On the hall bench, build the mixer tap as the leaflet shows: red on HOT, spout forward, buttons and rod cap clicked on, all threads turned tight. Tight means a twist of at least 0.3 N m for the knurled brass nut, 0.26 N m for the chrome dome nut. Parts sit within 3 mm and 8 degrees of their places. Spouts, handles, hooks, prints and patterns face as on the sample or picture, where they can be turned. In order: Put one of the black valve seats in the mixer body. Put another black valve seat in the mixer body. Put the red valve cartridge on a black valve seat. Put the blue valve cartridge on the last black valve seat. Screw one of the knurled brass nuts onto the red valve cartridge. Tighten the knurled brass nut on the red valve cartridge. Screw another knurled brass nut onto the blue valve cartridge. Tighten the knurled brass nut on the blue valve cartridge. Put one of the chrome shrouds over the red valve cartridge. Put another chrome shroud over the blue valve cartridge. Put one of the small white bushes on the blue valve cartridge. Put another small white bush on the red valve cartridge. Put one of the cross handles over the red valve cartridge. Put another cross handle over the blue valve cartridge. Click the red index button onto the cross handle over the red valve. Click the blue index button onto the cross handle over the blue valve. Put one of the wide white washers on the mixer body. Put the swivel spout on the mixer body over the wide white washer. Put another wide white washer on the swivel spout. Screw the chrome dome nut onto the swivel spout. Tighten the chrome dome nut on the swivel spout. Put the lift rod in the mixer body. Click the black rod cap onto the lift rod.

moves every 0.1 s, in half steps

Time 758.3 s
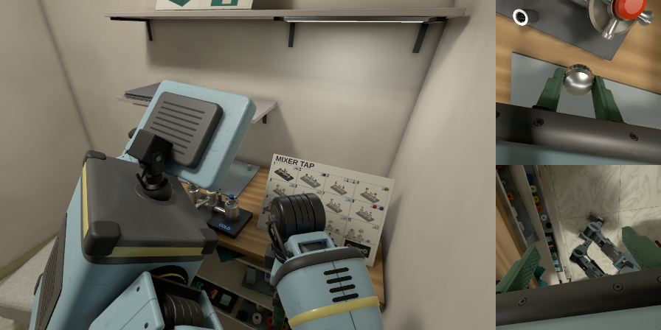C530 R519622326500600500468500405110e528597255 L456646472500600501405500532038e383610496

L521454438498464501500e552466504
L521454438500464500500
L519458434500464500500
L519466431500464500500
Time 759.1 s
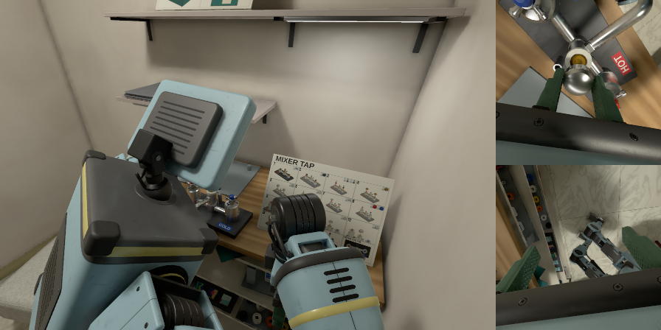C530 R519622326500600500468500405110e528597255 L464636444500600501401500483038e407598495

L506508478
L503504493500496500500
hold
hold
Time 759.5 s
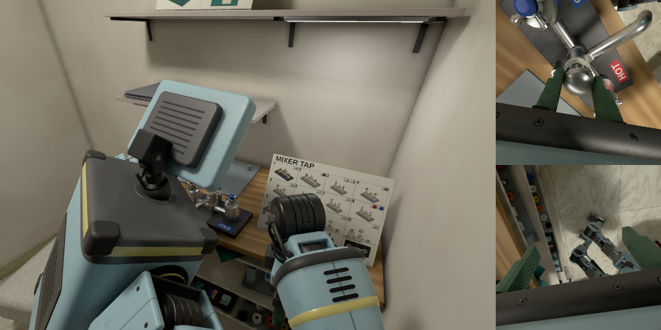C530 R519622326500600500468500405110e528597255 L464637442500600501402500479038e410598495

L500502500499486498500
L500504500499472498500e490494500
L500504503500464500500
L500504503500466500500
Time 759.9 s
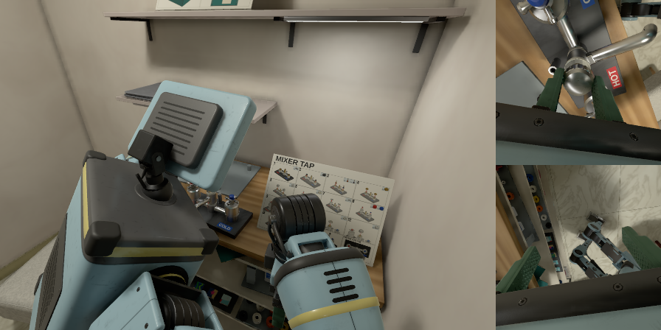C530 R519622326500600500468500405110e528598255 L464638442500600500408500460038e409597495

L500508500500478500500
L500514500500490500500
L500516500
L500514500
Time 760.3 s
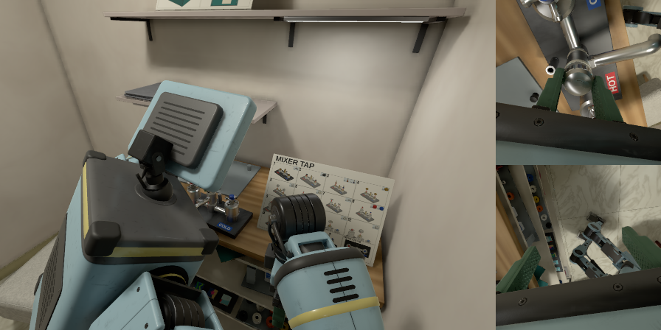C530 R519622326500600500468500405110e528598255 L464641442500600500412500453038e408598495

L500508500
hold
hold
L500504500500530500500
L500504500500562500500
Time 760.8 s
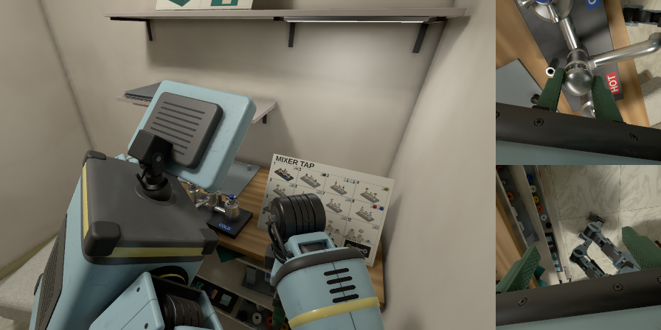C530 R519622326500600500468500405110e528598255 L465641442500600500408500460038e409598495

L500504500500586500500e504510502
L500504500500602500500
L500504500500610500500
L500504500500612500500e504512502
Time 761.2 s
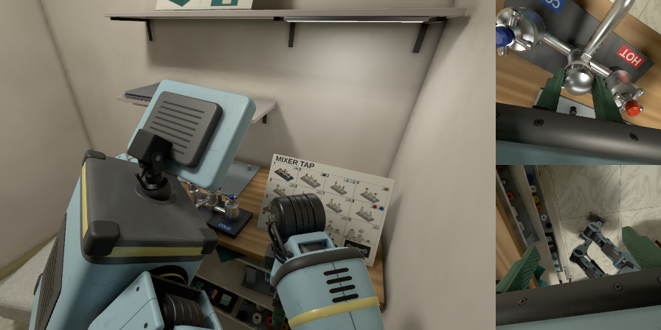C530 R519622326500600500468500405110e528597255 L464641442500600500402500519038e410601495

L500504500500612500500
L500504500500612500500
L500504500500612500500
L500504500500612500500e506512501
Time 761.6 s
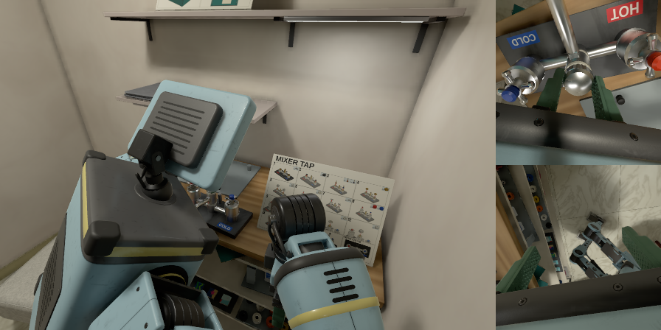C530 R519622326500600500468500405110e528597255 L464641442500600500456500590038e411604496

L500504500500614500500
L500504500500614500500
L500504500500612500500
L500504500500612500500e506514501
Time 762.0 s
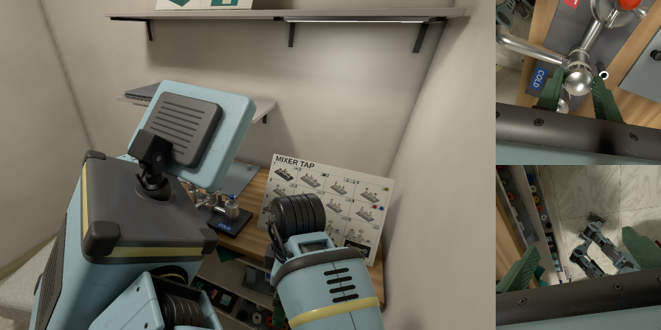C530 R519622326500600500468500405110e528597255 L464641443500600500535500594038e413607496

L500504500500612500500
L500504500500612500500
L500504500500612500500e507516500
L500504500500612500500
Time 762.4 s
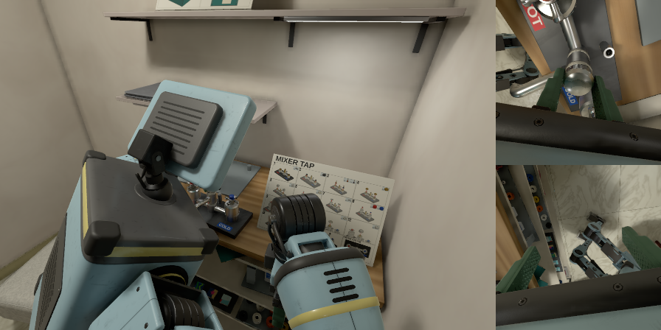C530 R519622326500600500468500405110e528597255 L464641443500600501592500539038e414610496

L500504500500614500500e504512499
L500504500500614500500e497494500
L499504498500612500500
L499504498500610500500e503510500
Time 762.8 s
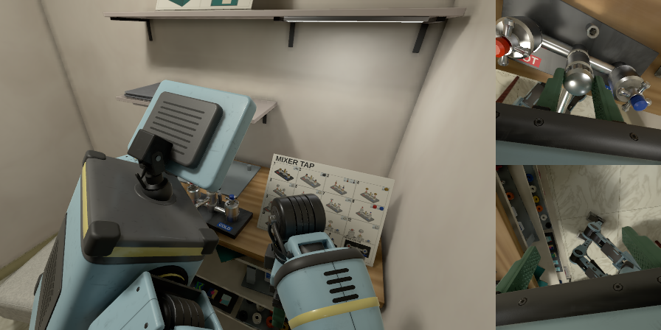C530 R519623326500600500468500405110e528598255 L465641443500600501595500468038e414611496

L499504498500612500500
L499504498500612500500e496496501
L500504500500612500500
L498504501501612502500e498502501
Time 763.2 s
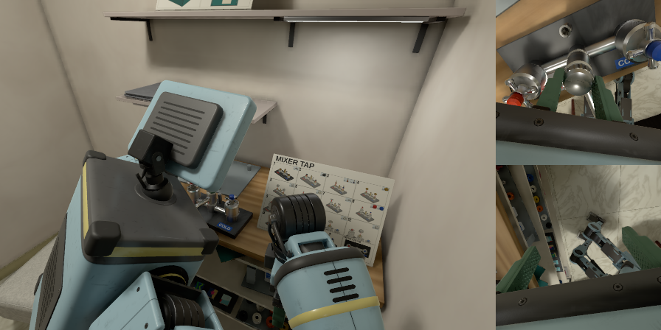C530 R519622326500600500468500405110e528597255 L465641443501600501532500405038e414611496

L498504501501612502500
L498504501500610500500
L498504501500596500500e497498500
L498504501501576502500
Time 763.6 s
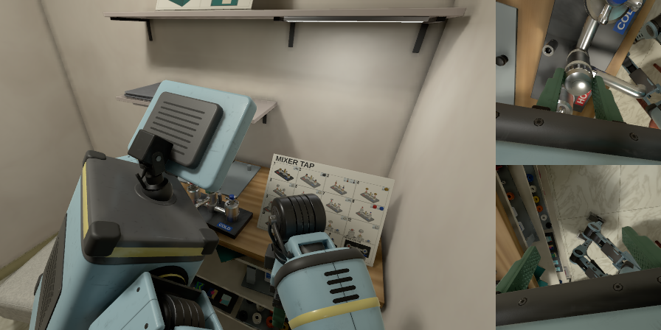C530 R519622325500600500468500405110e528598255 L465641442501600500464500407038e415613496

L498504501501544502500
Le498500501
hold
hold
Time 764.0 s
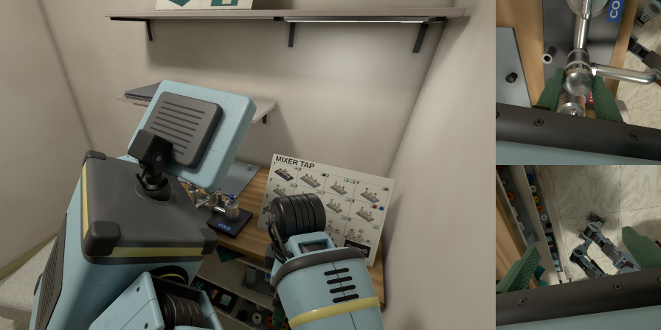C530 R519622325500600500468500405110e528597255 L465641442501600500441500420038e414612496

L498504501500500500512
hold
hold
hold
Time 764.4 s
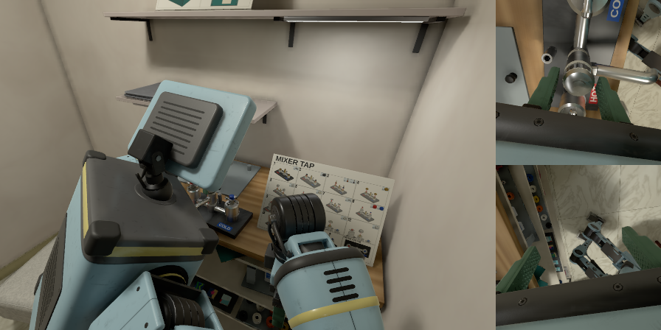C530 R519622326500600500468500405110e528598255 L464642443501600500441500420050e414612496

L500500500501496502500
L500500500500472500500
L500500500502444499500
Re500500500 L500498500502418499500e490472500
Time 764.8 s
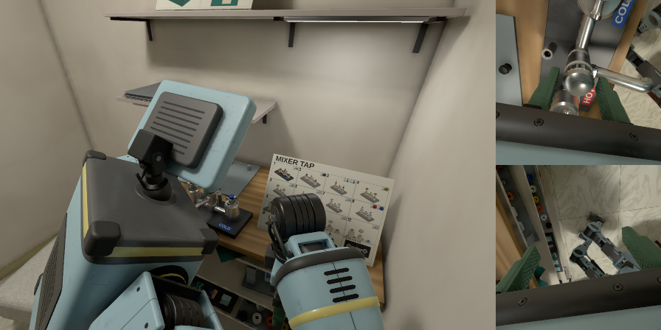C530 R519622326500600500468500405110e528597255 L464642443501600501459501409050e414612496

L502498499500400500500e484460499
L500498500500392500500
L500500500500390500500
L500500500499390498500e492484499
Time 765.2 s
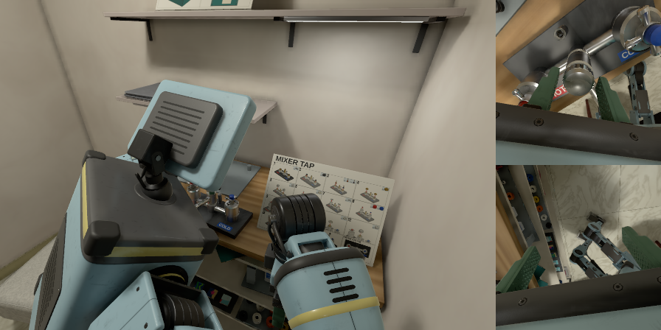C530 R519622326500600500468500405110e528597255 L465642443500600502534501406050e412606496

L500500500499390498500
L497500500500392500500
L500500500500392500500e494486499
L500500500500390500500
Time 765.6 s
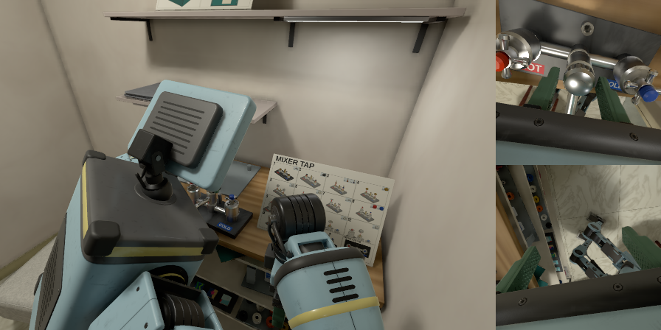C530 R519622326500600500468500405110e528597255 L464642443500600501591501459050e411603496

L500498500499390498500
L500498500499390498500e490482497
L500500500500392500500
L500500500500392500500
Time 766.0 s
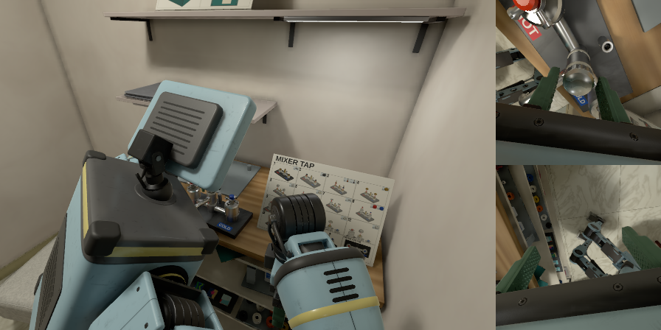C530 R519622326500600500468500405110e528598255 L464642443500600501592500539050e409599495

L502500499500390500500e494488499
L500500500500390500500
L500498500500390500500
L500500500500390500500e493486497
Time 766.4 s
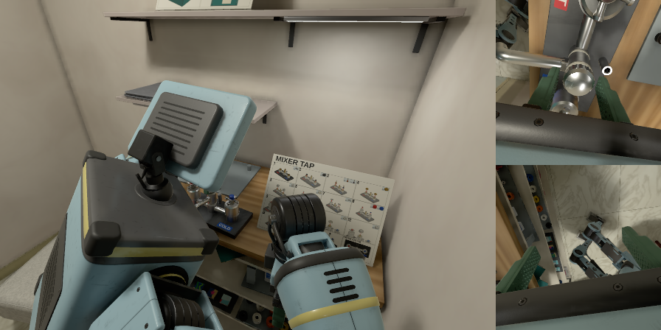C530 R519622326500600500468500405110e528598255 L464642443499600501545500589050e408597495

L500500500500392500500
L500500500500392500500
L500500500500390500500
L500498500500390500500
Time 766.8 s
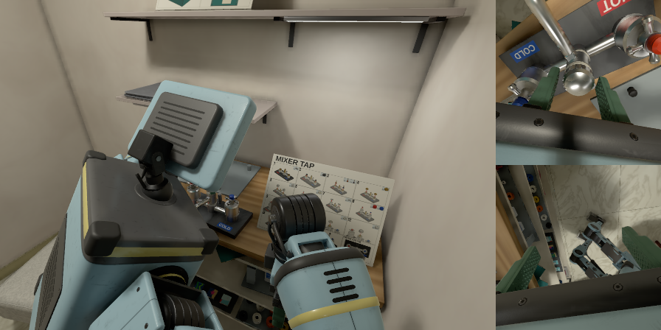C530 R519622326500600500468500405110e528598255 L464641443500600500457500590050e407595494

L500498500500392500500
L500500500500392500500e494482495
L500500500500390500500
L502500499500390500500
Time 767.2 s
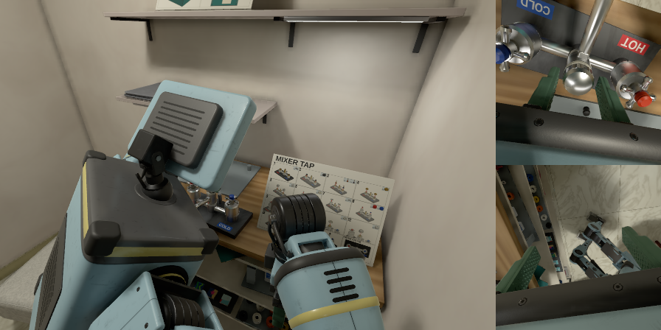C530 R519622326500600500468500405110e528597255 L464641443500600500405500531050e406592493

L500500500500394500500
L500500500500408500500e495482494
L500500500500426500500
L500498500500458500500
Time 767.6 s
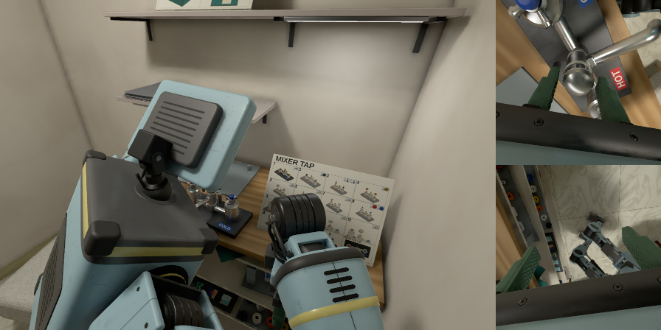C530 R519622326500600500468500405110e528597255 L465641443501600500407501464050e405589493

L500500500500486500500
L500500500
L499500498500500500483
hold
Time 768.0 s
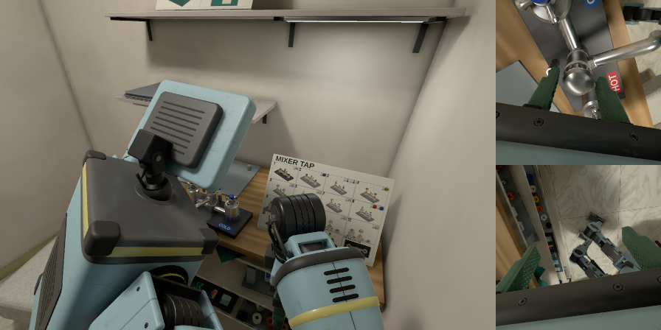C530 R519622326500600500468500405110e528597255 L464641442501600500409501458043e405589492

L500500500
hold
L500500500500506500500
L500500500500530500493
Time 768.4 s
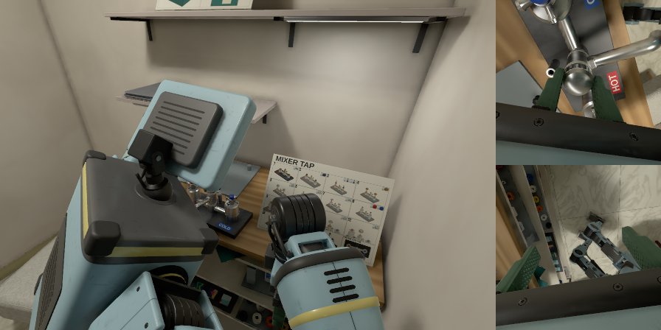C530 R519622326500600500468500405110e528597255 L465641442501600500409501459038e405589492

L500500500500558500504
L500500500500584500500
L500500500500602500500e502510503
L500500500500608500500
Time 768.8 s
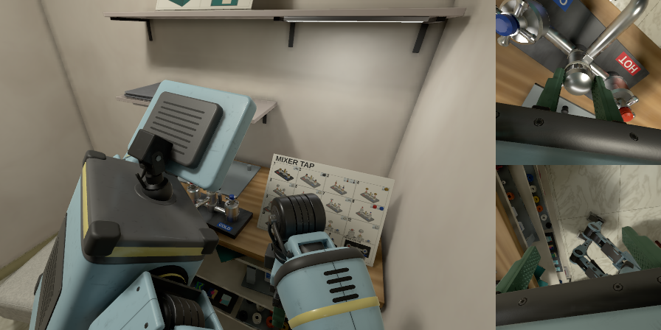C530 R519622326500600500468500405110e528598255 L464641442500600500401500515038e406591493

L500500500500610500500
L500500500500612500500
L500500500500612500500e508512501
L500500500500610500500
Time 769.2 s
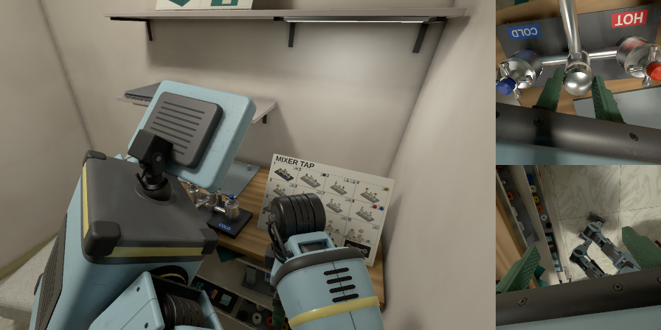C530 R519622326500600500468500405110e528598255 L464641442500600500444500583038e407595494

L500500500502610499500
L500500500502610499500e506508501
L502500499500612500500
L502500499500612500500
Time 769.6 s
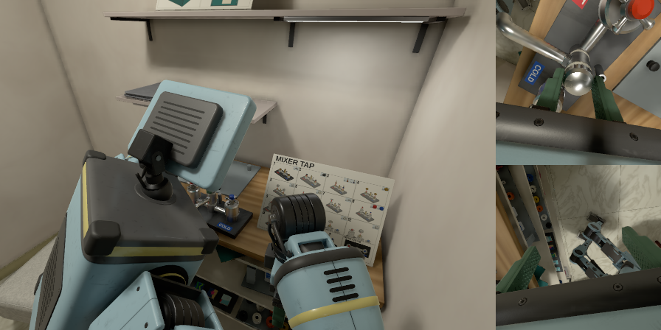C530 R519622326500600500468500405110e528597255 L464641443500600500512500599038e408597495

L502500499500610500500
L502500499500610500500e504508502
L502500499500612500500
L502500499500612500500
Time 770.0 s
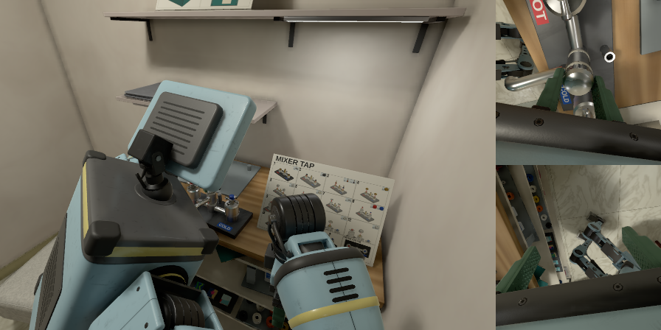C530 R519622326500600500468500405110e528598255 L464641443499600500586500550038e410600495

L500500497500610500500
L499500498500610500500e504512502
L499500498500612500500
L499500498500612500500
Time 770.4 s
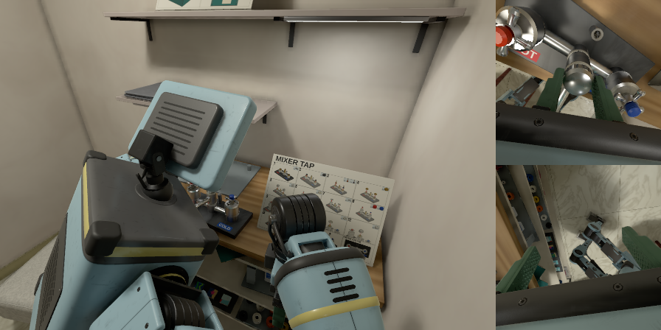C530 R519622326500600500468500405110e528598255 L465641443499600501598501481038e411603496

L499500498500612500500e506512501
L499500498500610500500
L499500498500610500500
L499500498500612500500e504514502
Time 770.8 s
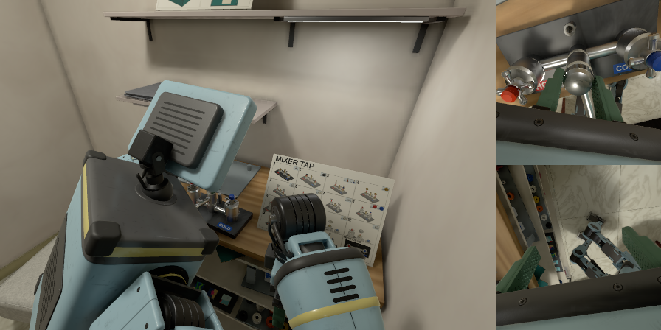C530 R519622326500600500468500405110e528598255 L465641443500600501544501410038e413607496

L499500498500612500500
L497500500500612500500e503512500
L497500500500608500500
L498500501500594500500
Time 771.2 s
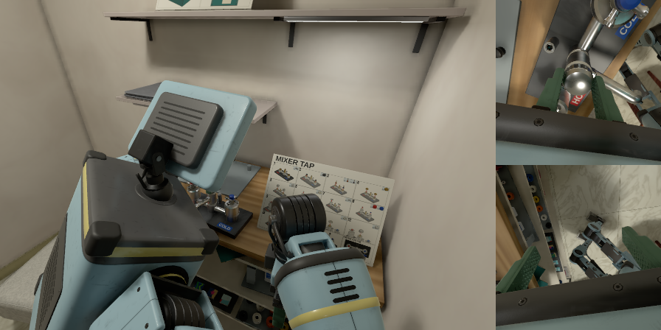C530 R519622325500600500468500405110e528598255 L465641442501600501465501406038e414610496

L498500501500574500500e503510500
L498500501500542500500
L498500501500516500500
hold
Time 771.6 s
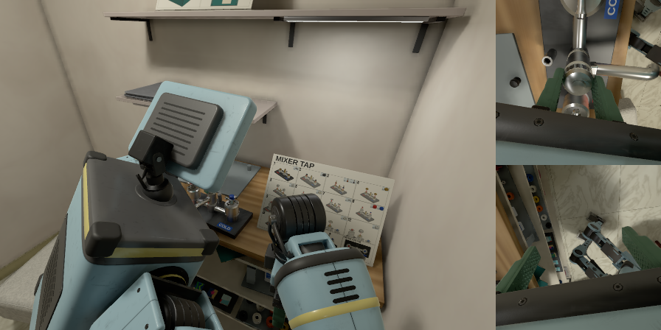C530 R519622325500600500468500405110e528598255 L465641442501600500434501425038e414611496

hold
L498500501500498500511
hold
hold
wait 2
